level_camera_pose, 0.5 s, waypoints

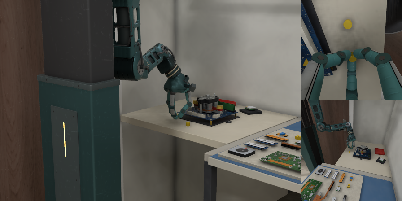R 96 466 1750, 0 100 0, -100 0 -9, 7, tips 0 -10 151, 11 6 151, -11 6 152. Base. Camera 496, 0 23 97, 100 1 0
R524616688500600500400500491007t500500500i500500500m500500500 B500500500

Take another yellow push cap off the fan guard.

R523620687500600500400500491043t500532475i459477459m541477455
